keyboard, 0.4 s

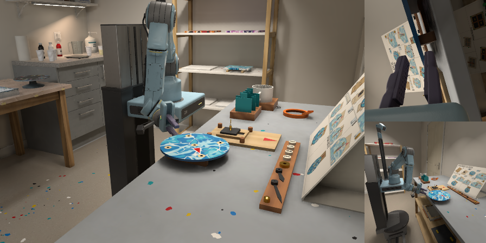R -28 335 929, 44 21 -87, -10 98 18, 22. Base. Camera 364, 0 30 95, 100 1 0

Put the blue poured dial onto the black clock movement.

> d12 f4 s24
